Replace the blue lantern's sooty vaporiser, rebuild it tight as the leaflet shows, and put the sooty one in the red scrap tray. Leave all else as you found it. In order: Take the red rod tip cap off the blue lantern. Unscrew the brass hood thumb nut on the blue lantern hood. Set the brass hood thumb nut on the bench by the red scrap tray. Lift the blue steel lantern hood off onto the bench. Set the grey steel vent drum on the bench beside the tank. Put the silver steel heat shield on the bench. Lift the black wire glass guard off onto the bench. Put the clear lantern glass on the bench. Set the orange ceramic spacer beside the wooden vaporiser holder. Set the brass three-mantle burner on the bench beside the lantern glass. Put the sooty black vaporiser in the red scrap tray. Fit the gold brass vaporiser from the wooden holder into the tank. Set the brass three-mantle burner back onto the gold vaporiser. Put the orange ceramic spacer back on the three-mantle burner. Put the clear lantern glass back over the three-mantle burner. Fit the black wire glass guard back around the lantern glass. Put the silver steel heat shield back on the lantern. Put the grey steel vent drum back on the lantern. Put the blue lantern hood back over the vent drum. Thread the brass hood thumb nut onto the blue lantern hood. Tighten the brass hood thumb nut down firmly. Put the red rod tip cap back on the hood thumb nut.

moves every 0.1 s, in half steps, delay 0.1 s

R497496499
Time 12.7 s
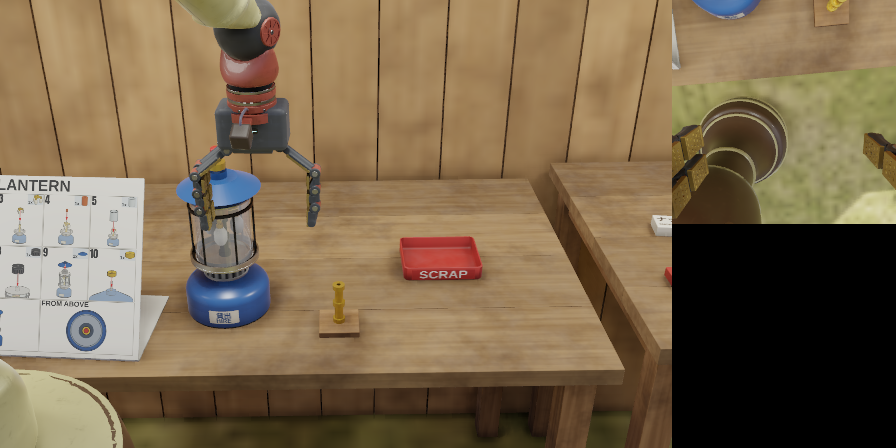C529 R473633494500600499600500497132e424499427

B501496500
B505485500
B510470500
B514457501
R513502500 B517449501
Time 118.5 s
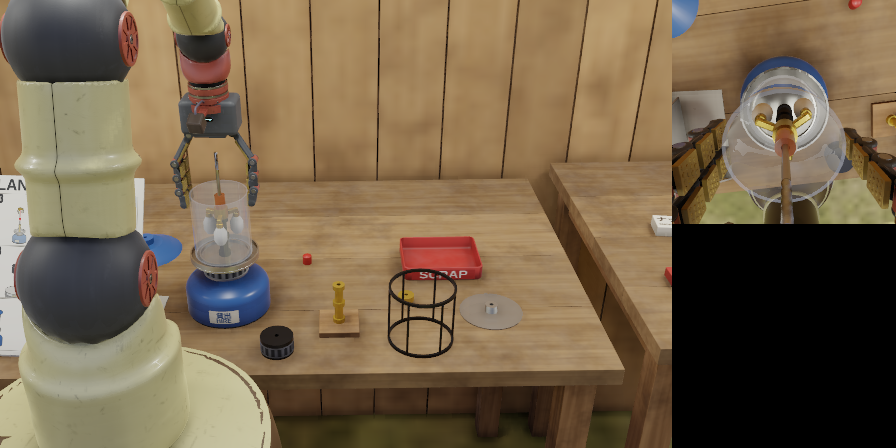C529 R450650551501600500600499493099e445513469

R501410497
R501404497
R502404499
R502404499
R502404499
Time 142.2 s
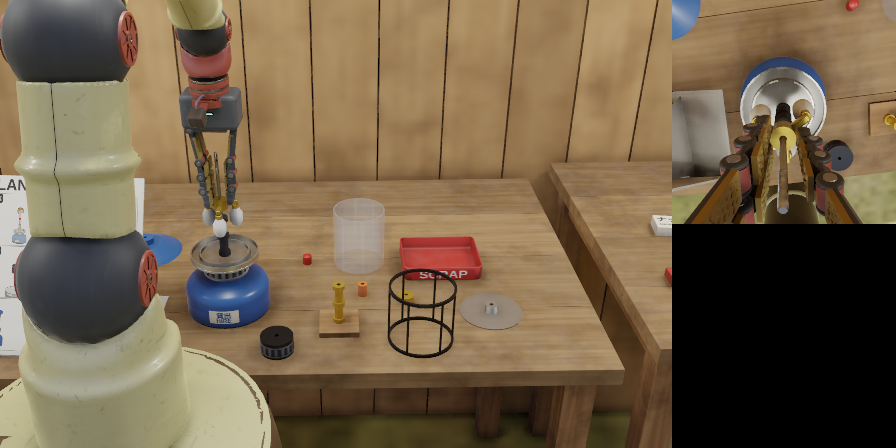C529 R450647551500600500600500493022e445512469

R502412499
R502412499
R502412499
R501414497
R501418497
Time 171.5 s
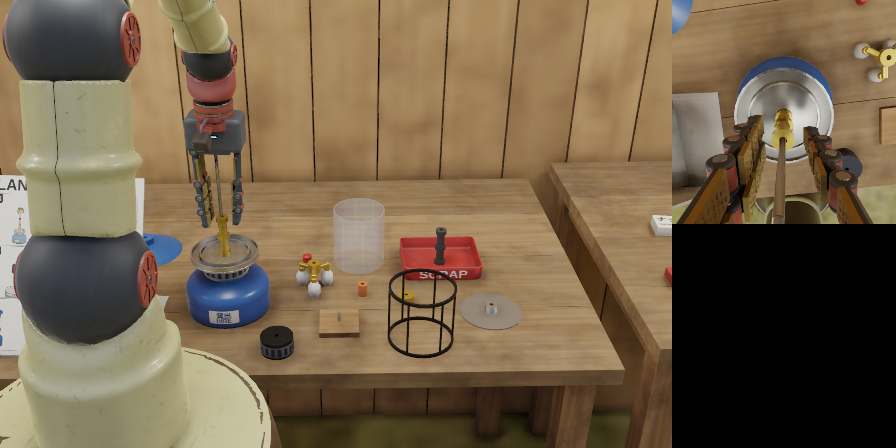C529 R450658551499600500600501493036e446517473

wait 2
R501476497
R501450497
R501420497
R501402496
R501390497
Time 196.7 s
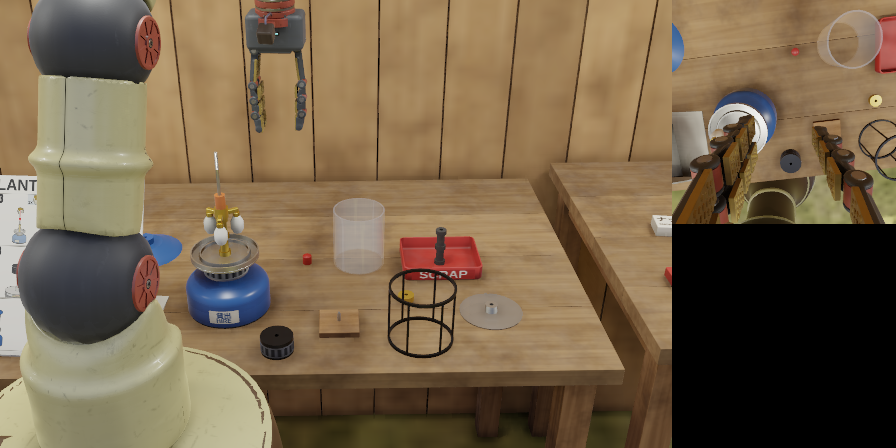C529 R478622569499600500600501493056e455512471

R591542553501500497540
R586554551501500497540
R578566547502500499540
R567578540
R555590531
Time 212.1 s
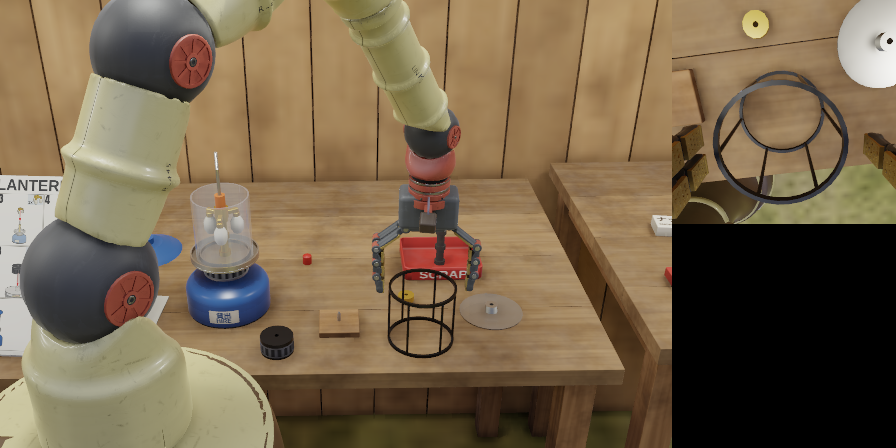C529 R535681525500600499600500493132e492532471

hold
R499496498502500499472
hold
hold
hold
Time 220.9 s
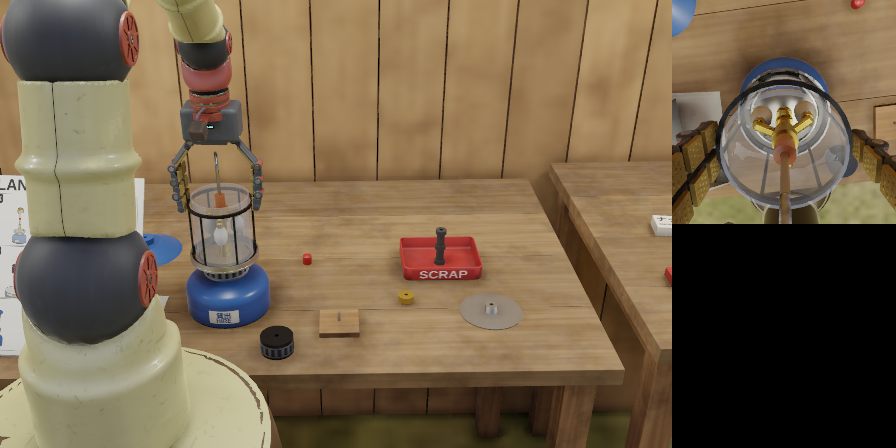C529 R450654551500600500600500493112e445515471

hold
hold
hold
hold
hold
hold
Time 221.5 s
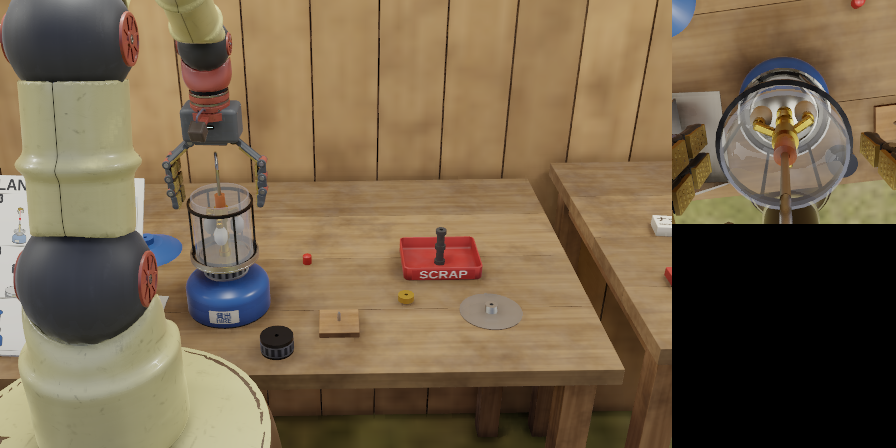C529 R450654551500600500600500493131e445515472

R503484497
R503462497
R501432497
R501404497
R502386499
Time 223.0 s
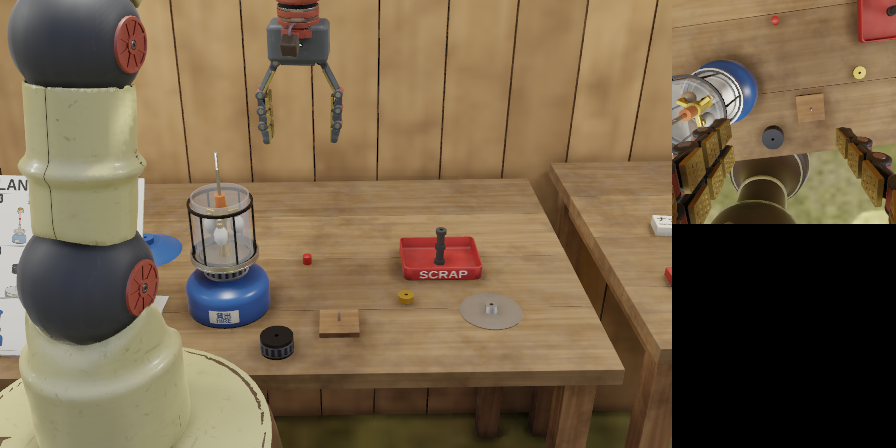C529 R489621549499600500600501493089e457506458

R613514490501500497460
R611520491499500496462
R611524491
R607530492
R606534493
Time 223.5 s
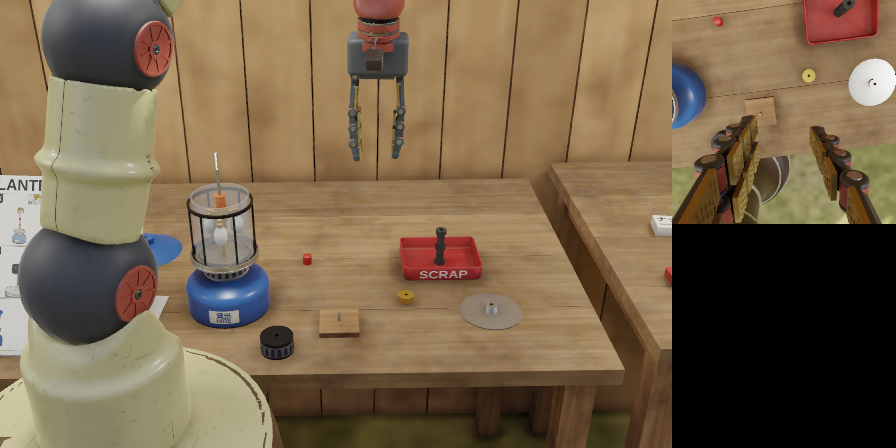C529 R519627547499600499600501493043e471512463

R603542492
R600550490
R595558492
R589564494
R580574493
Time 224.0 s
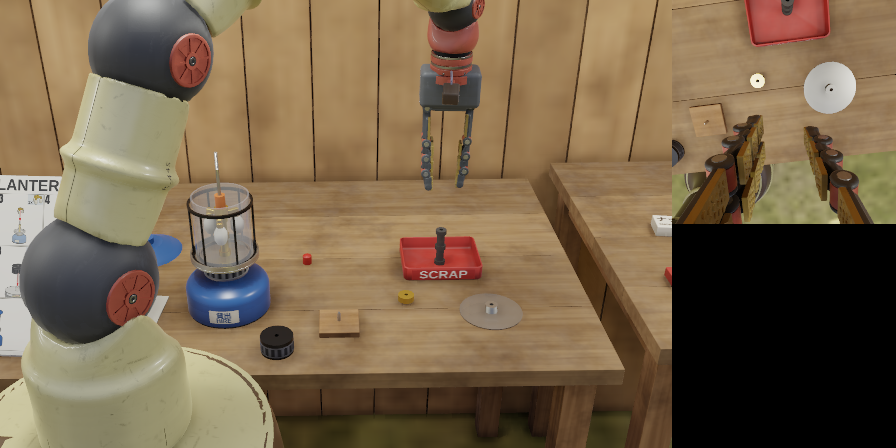C529 R546640546499600499600501493037e487523470

R572582494
R564590495
R554598496
R541604496
R528608496
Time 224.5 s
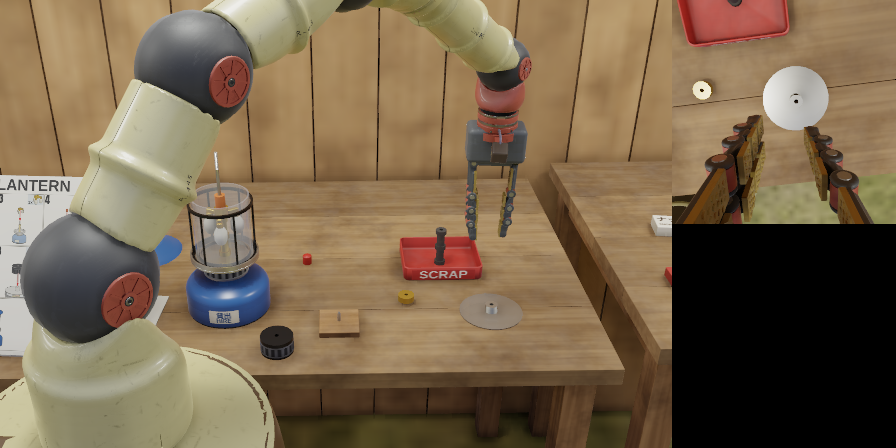C529 R564664544499600499600501493037e502540476

R518604498
R510596499
R502576499
R497552499
R496526499
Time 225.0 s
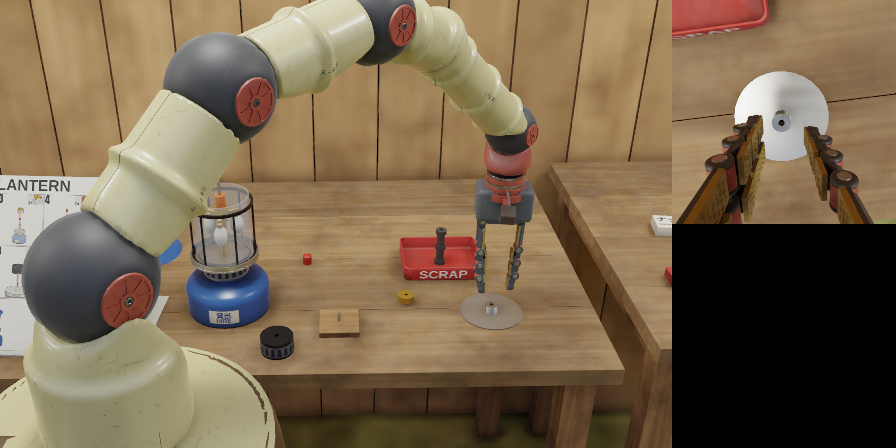C529 R568689544500600499600500493037e509557482

R497508499
R497498499502500499500
hold
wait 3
R496496499
hold
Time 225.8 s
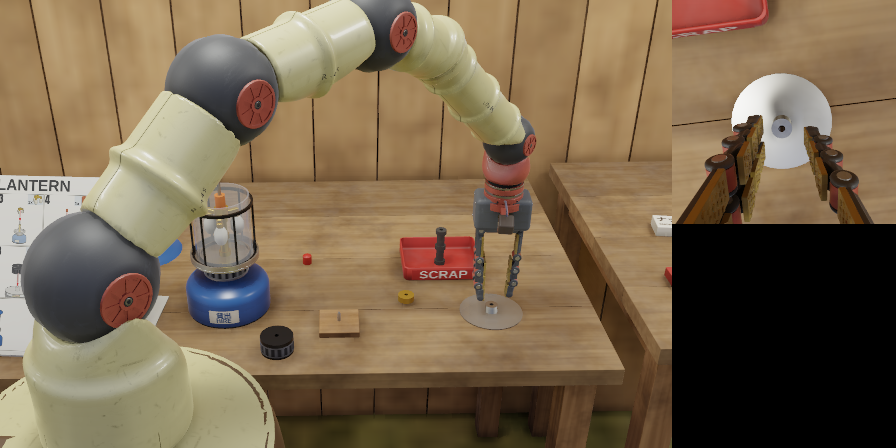C529 R568692544500600500600500493037e510559482

R495494498
hold
hold
R497508499
R497520499
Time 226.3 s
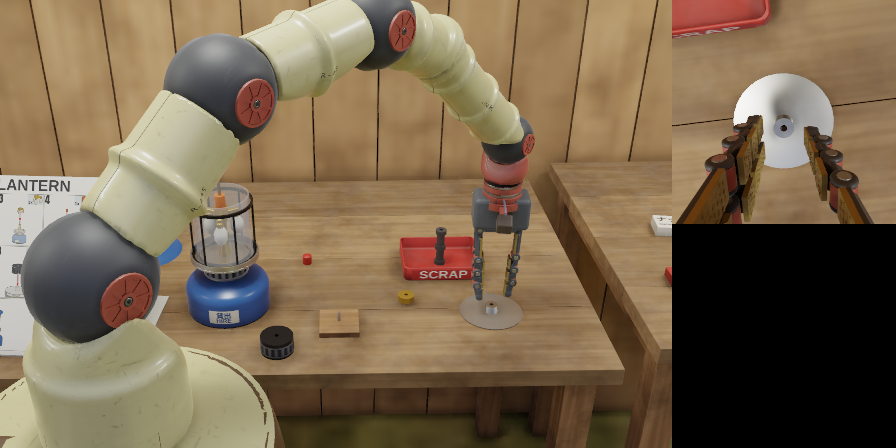C529 R568692544500600500600500493037e510559482

R497530499
R499528498
R497522497
R497512497
hold
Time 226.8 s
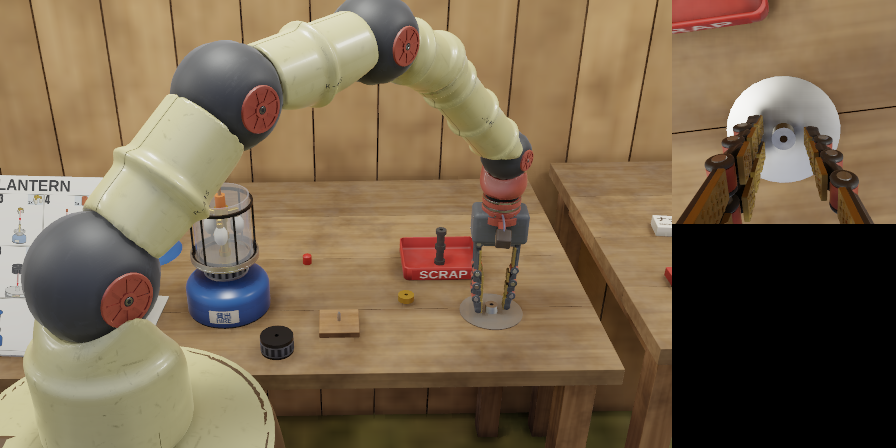C529 R568699544500600500600500493037e511564483

R499498498
R499496498500500500474
hold
hold
hold
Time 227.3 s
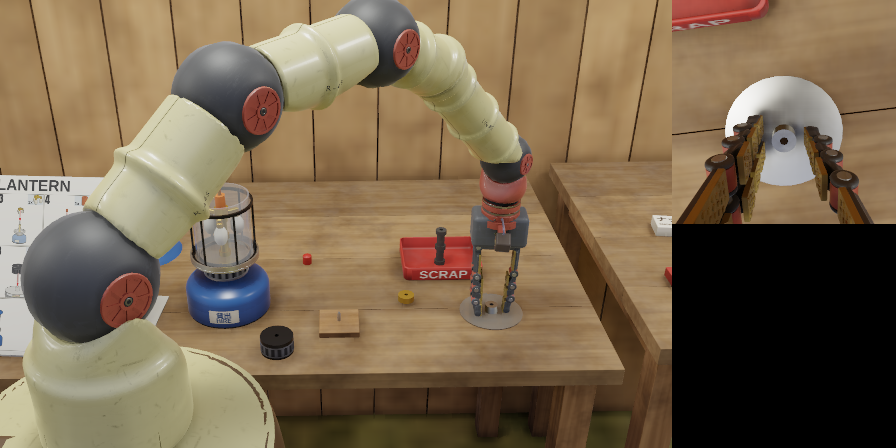C529 R568700544500600500600500493036e511565484

hold
hold
hold
hold
hold
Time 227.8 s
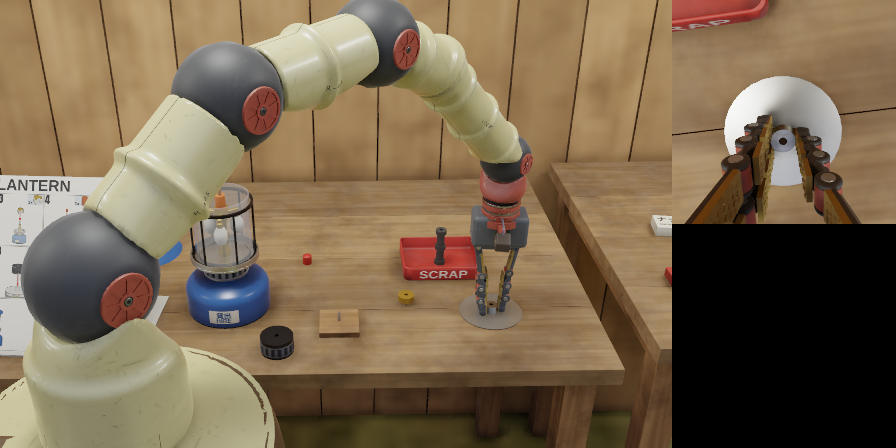C529 R568700544500600500600500493020e511565484

hold
R497472499
R497446499
R496412499
R489394498
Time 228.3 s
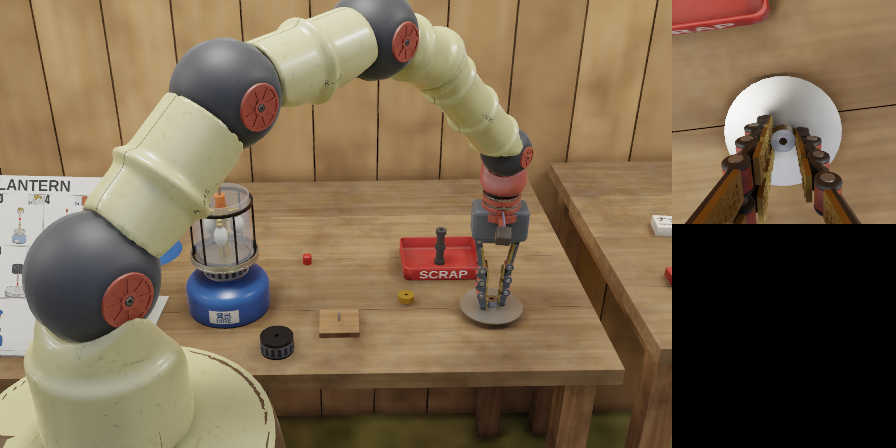C529 R568695544500600500600500493019e510561483

R480382498
R474384498
R465388502
R456392501
R445396500
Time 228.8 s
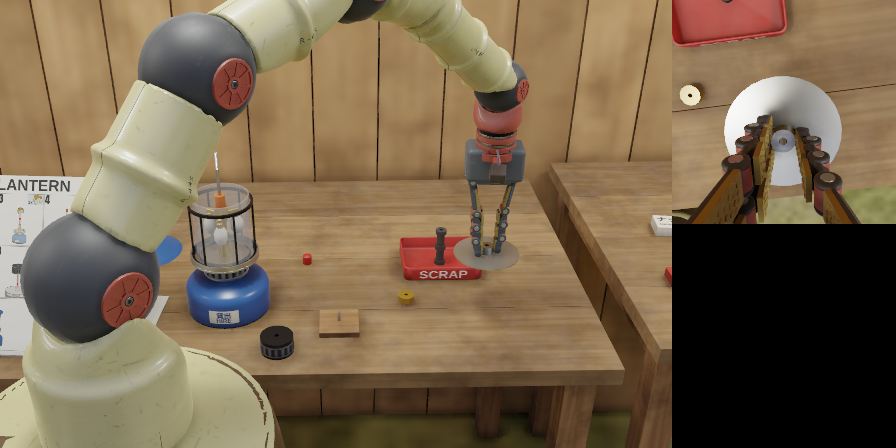C529 R562667545501600501600499493019e502542477

R435400502
R425408503
R418416503
R410424504
R404432504
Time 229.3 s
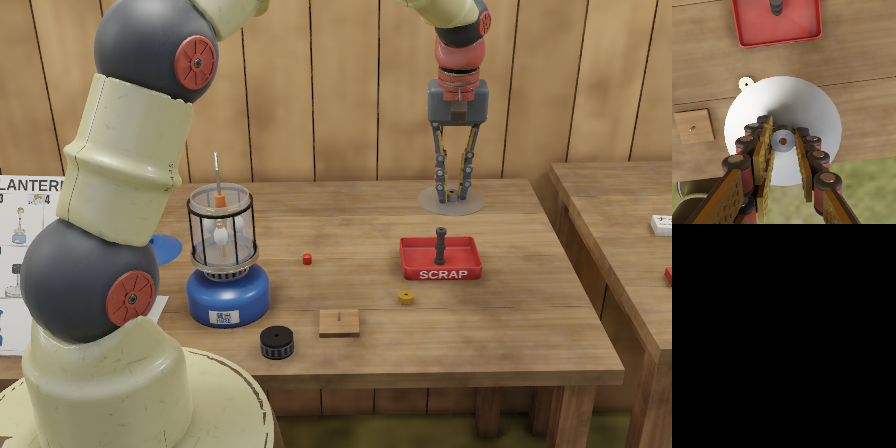C529 R545642546501600500600499493019e488524470

R399440503
R395446503
R391454504
R389460505
R389466505
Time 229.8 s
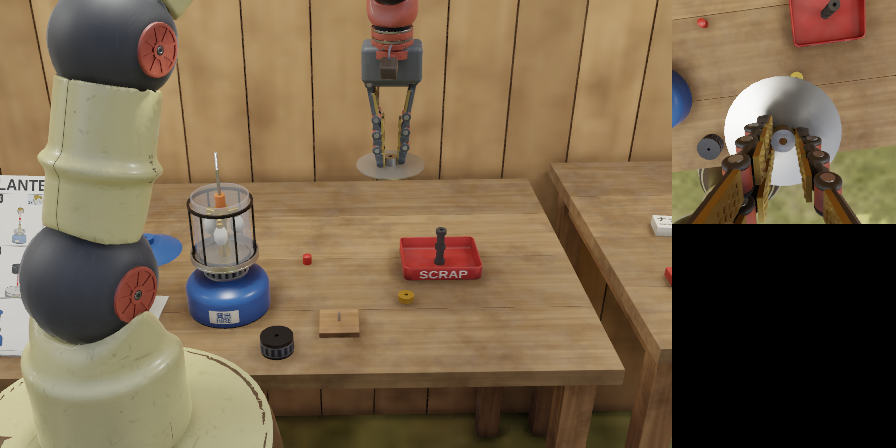C529 R519628547501600500600499493019e472512464

R387470505
R385476504
R385480504
R385484504
R386486506
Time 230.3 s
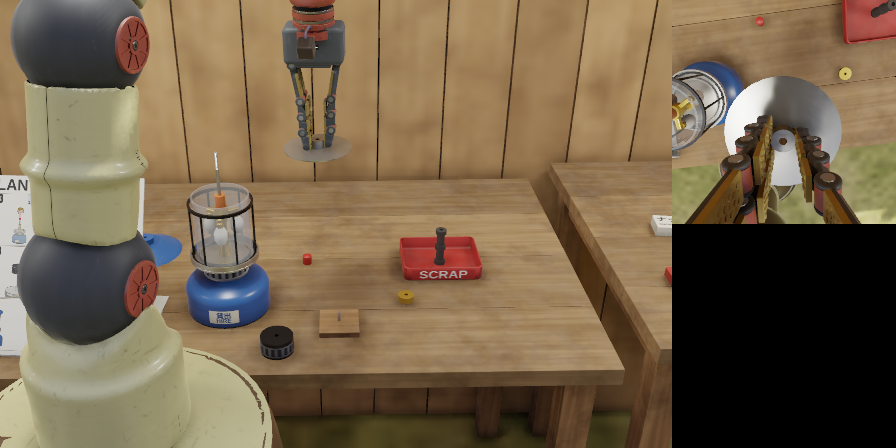C529 R489621549501600500600499493019e458506458

R386490506
R386492506
R396496505
R410500504
R437506501
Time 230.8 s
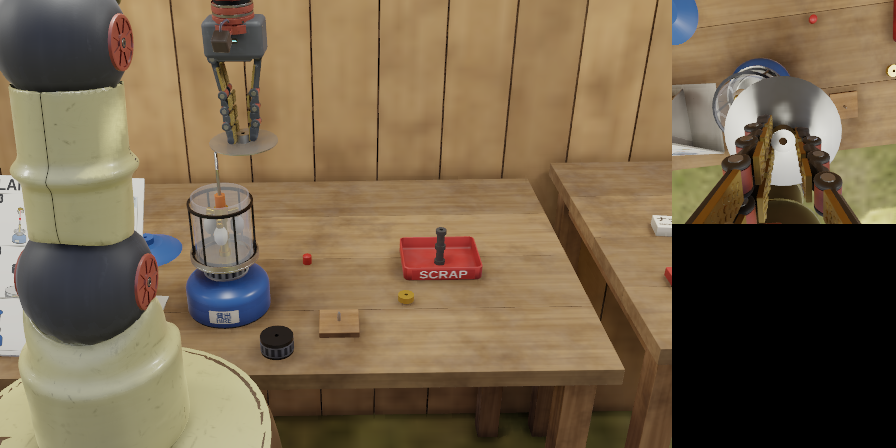C529 R459619550501600500600499493019e447504456

R464508500
R487506498
hold
hold
R501496497
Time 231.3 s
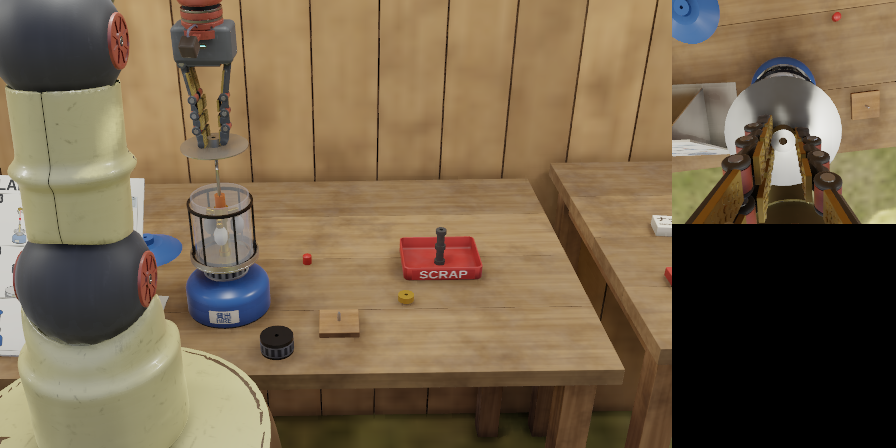C529 R450621551501600500600499493019e444504457

hold
hold
hold
R506498498
hold
R503496497
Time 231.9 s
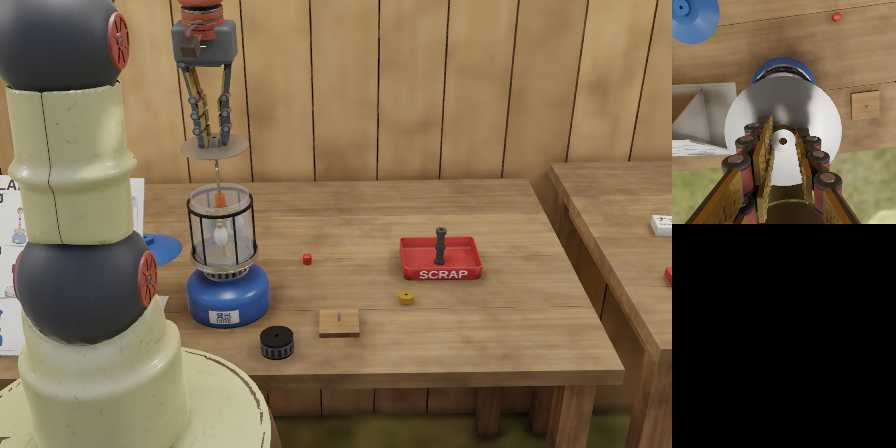C529 R450622551500600500600500493019e444504457

hold
hold
R501508497
R501518497
R501526497
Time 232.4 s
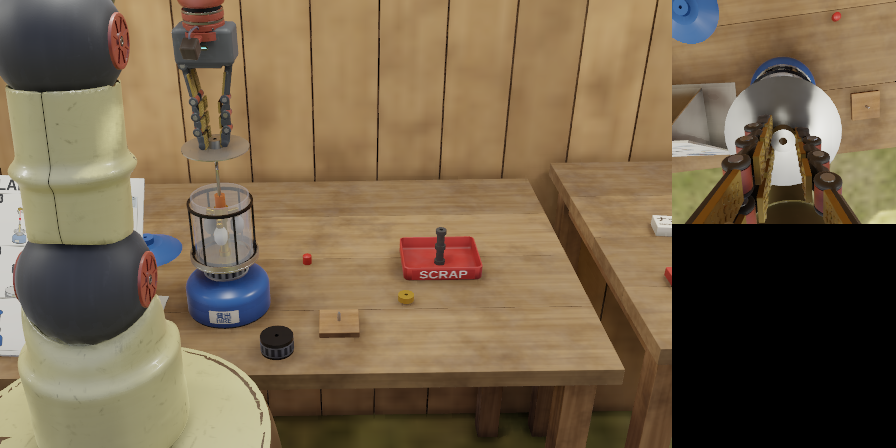C529 R450623551500600500600500493019e444505457

R502526499
R501528497
R501530497
R501524497
R503516497
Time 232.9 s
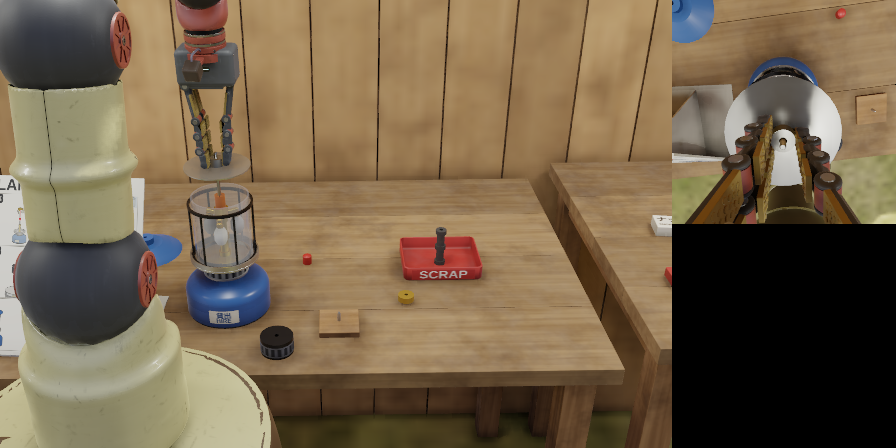C529 R450631551500600500600500493019e444507461

hold
R501498497
hold
hold
R501514497
R501532497
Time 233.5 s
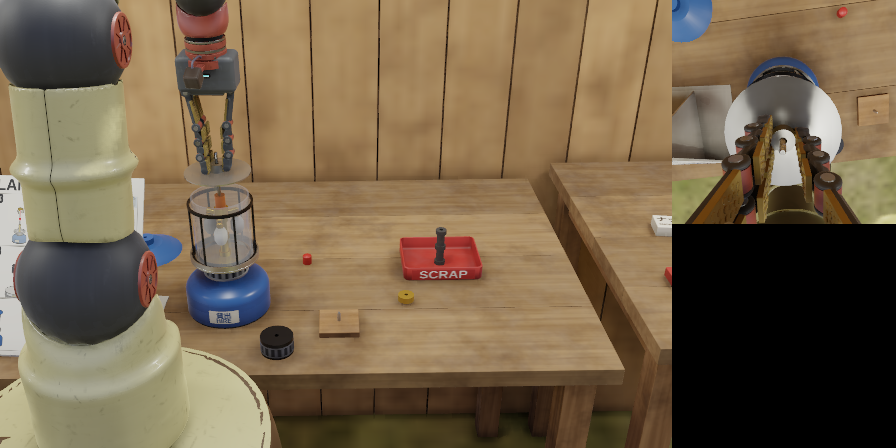C529 R450633551500600500600500493019e444508462

R501542497
R502538499
R503528497
R503516497502500499517
R501504497
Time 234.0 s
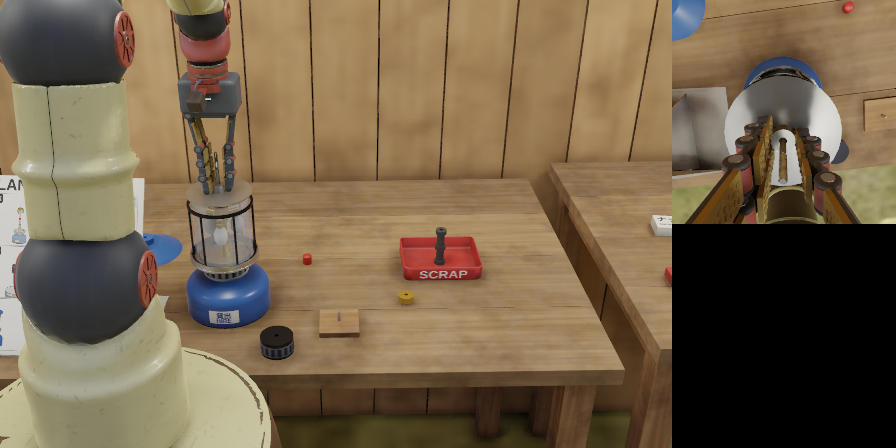C529 R450643551500600500600499493019e445511466

hold
hold
hold
hold
Re502498516
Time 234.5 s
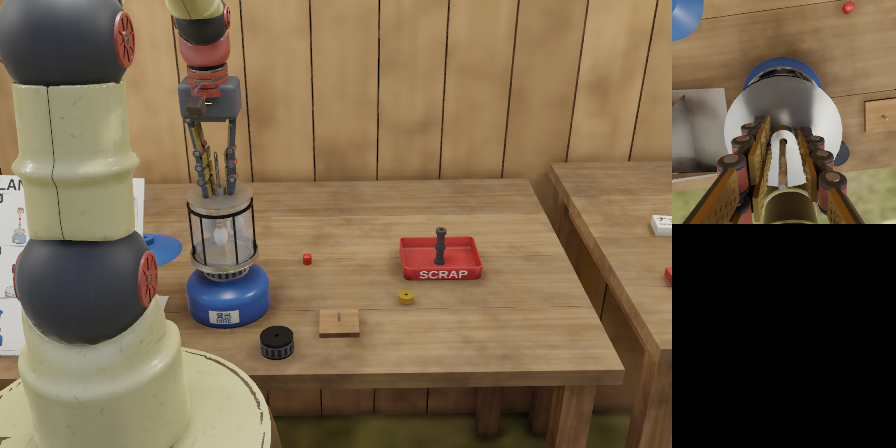C529 R450644551501600500600499493028e445511466

hold
hold
hold
hold
R501474497
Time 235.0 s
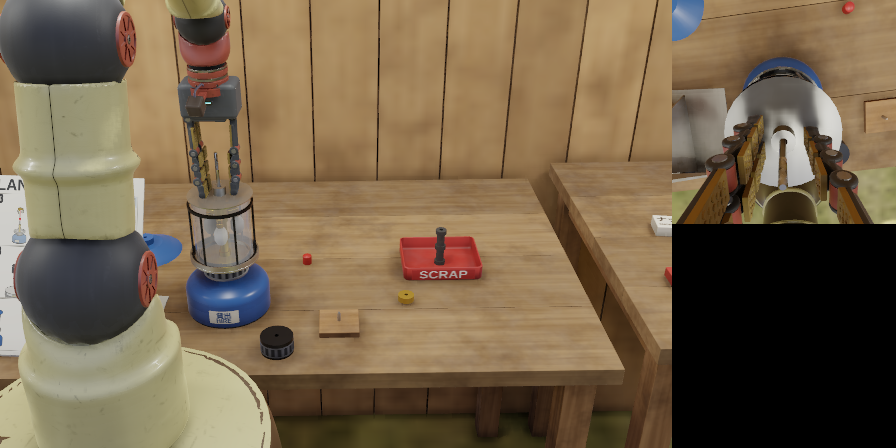C529 R450644551501600500600499493037e445511467

R501448497
R501416497501500502500
R504402492
R519408474
R534432452498500501535
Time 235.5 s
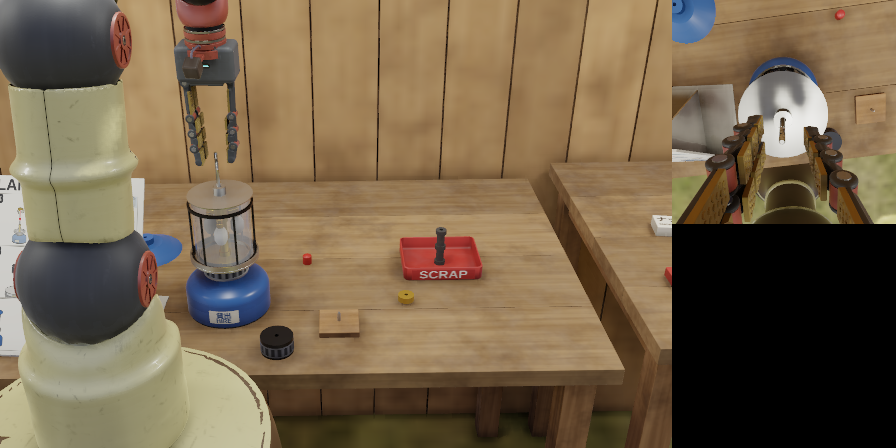C529 R450626550500600501600500493037e444506459

R550474432
R560512418
R560544418
R555560426499500498500
R544578438
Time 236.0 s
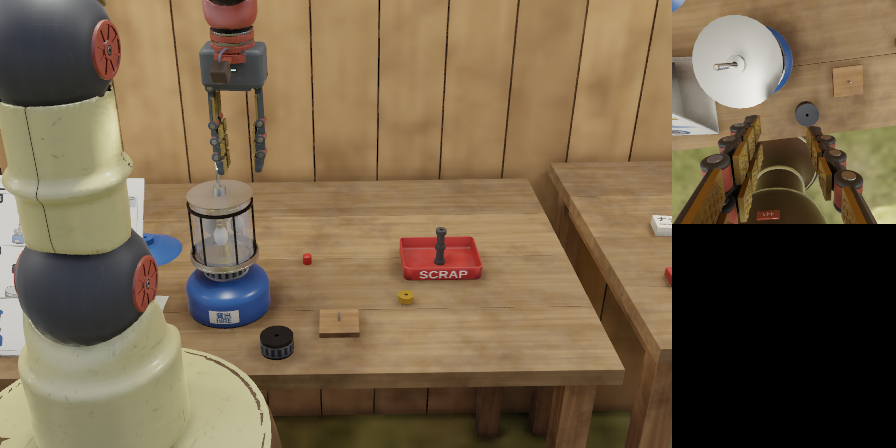C529 R464627532499600500600501493045e447500445

R535590448
R528598458
R524602466
R518606473e524536562
R514608478e526542567
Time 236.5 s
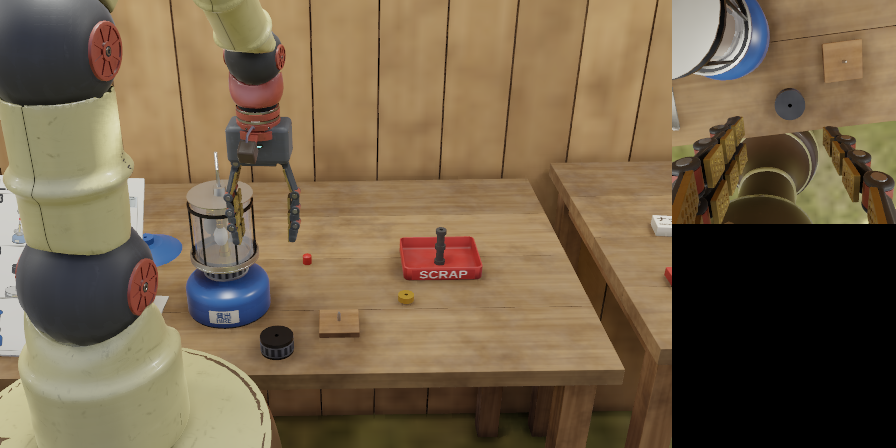C529 R472653520500600500600500493072e452505450

R507608485e525552572
R505608490e526558574
R504598492
R502584495
R501560497
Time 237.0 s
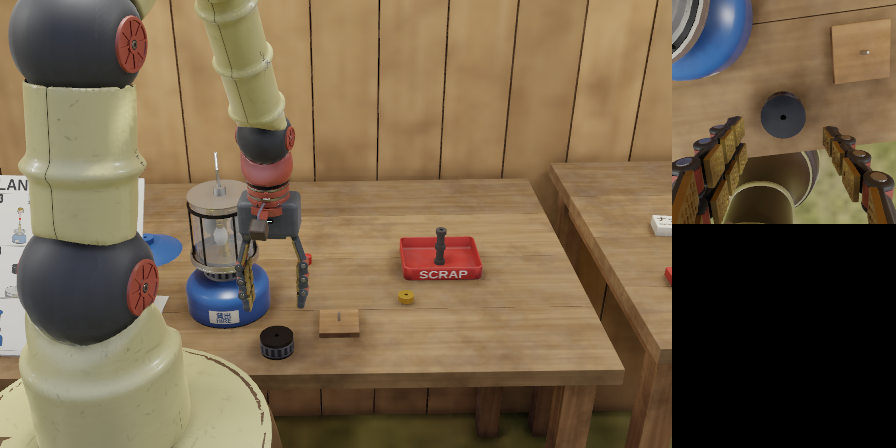C529 R474681517500600499600500493072e459518468

R499538498
R499516498
hold
R500496500
hold
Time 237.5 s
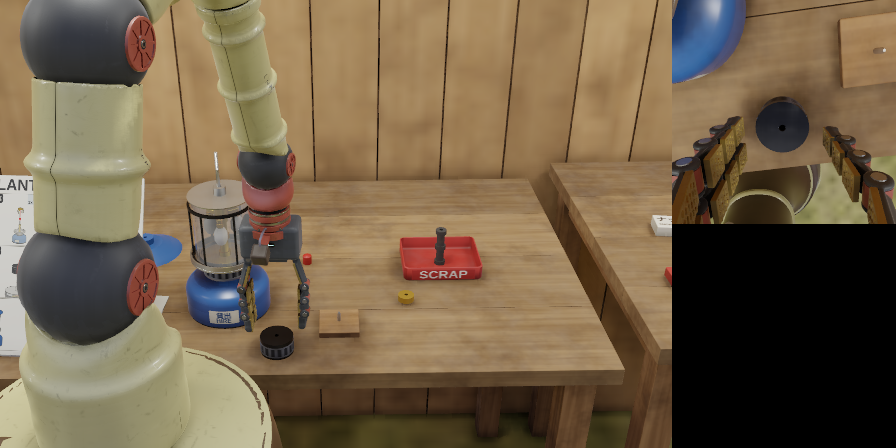C529 R474689517500600500600500493072e461524474

hold
hold
hold
R498496501
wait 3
R499512498
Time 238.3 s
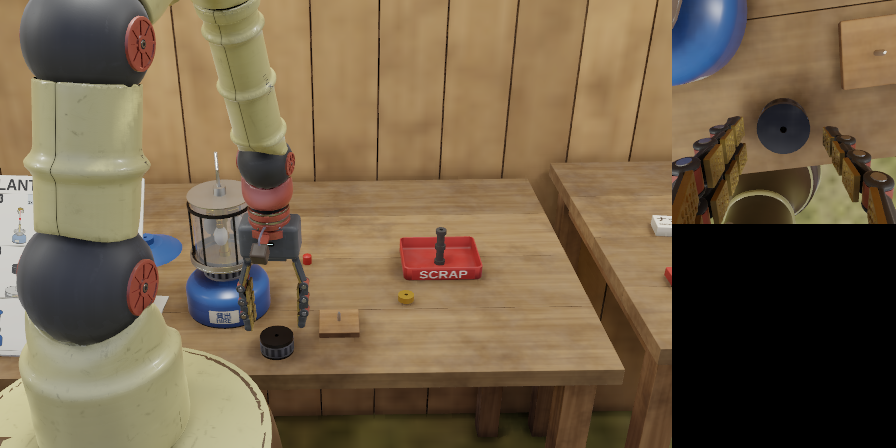C529 R474688518500600500600500493072e461524474

R499528498
R499538498
R501536497
R501528497
R499518498
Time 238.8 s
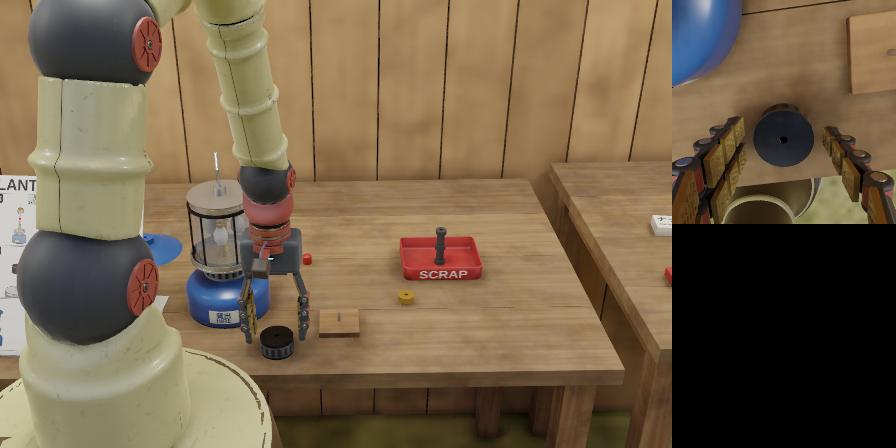C529 R474696518500600500600500493072e462530479

R499506498
hold
hold
R499496498500500500474
hold
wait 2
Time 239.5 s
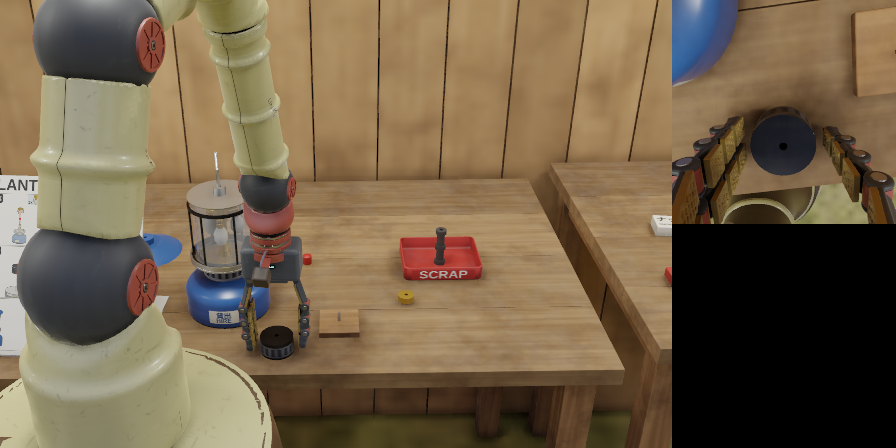C529 R474699518500600500600500493072e463532480

hold
hold
hold
hold
hold
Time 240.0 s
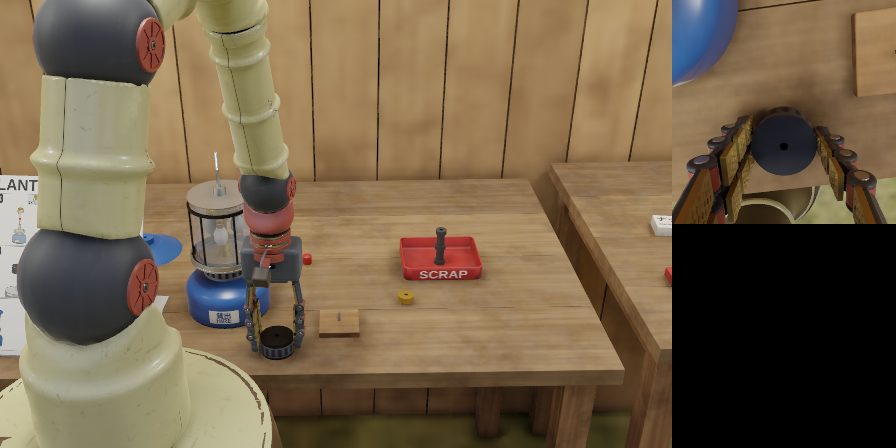C529 R474699518500600500600500493055e463532480

hold
hold
hold
R499476498
R499448498
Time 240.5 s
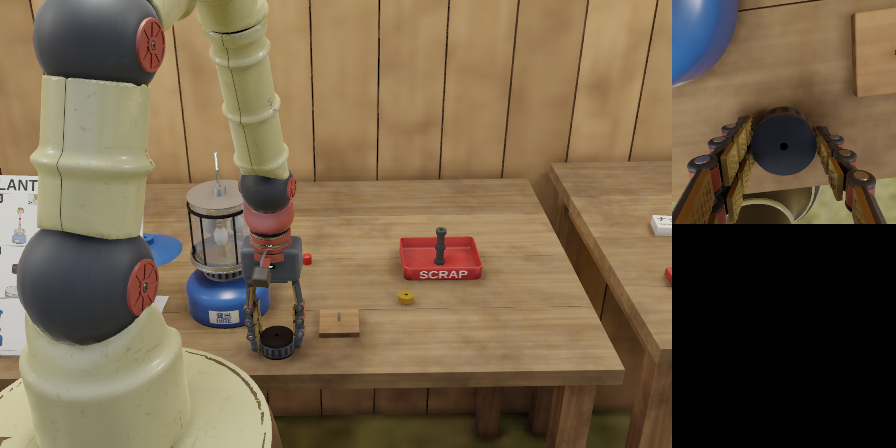C529 R474698517500600500600500493054e463532480

R500416500
R497396499
R496386501
R494384506
R493386511
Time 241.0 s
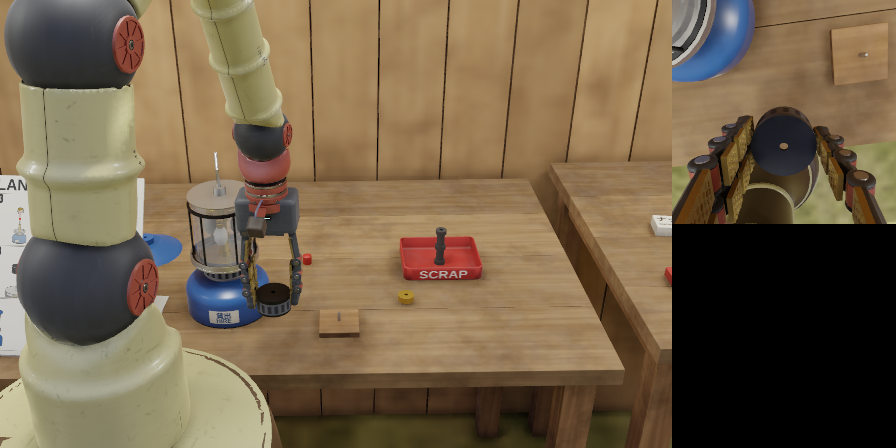C529 R473674518500600501600500493054e458517467

R489386512
R487386517
R485386522
R480390528
R474394535
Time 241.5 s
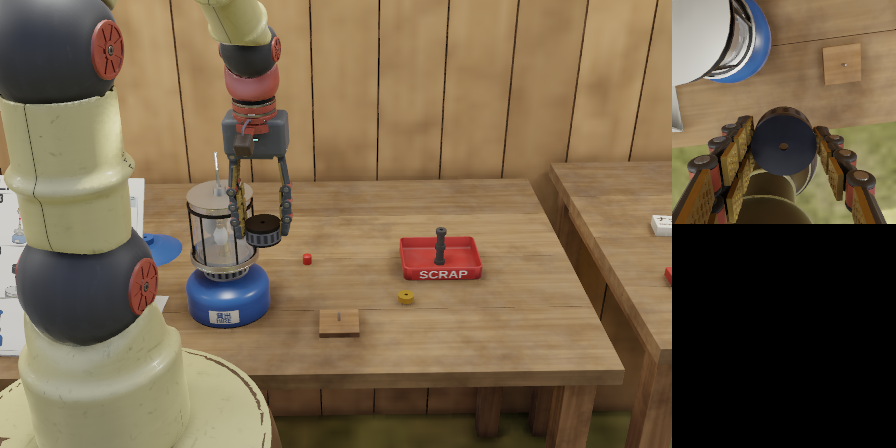C529 R470644523501600500600499493054e452504450

R467400545
R460408556
R452424568
R446440576
R446462576
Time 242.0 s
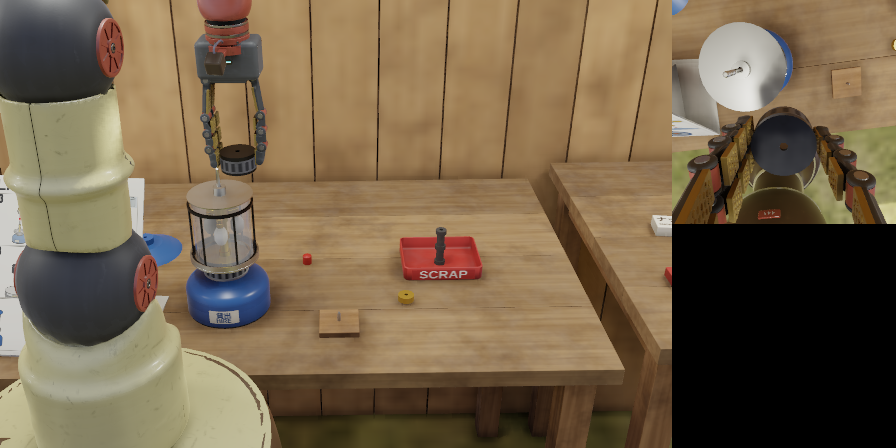C529 R460621537501600500600499493054e447500446

R450482568
R466500548
R481508526
R494506506
hold
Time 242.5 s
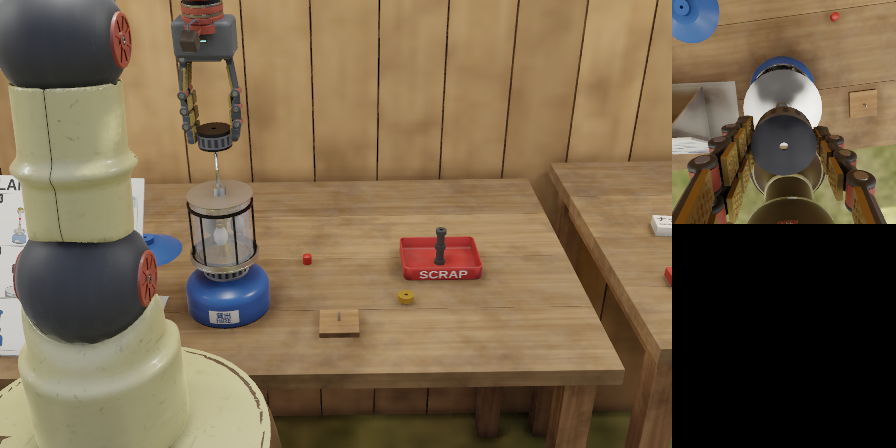C529 R450620551501600499600499493054e444503457

R503496497
hold
hold
hold
hold
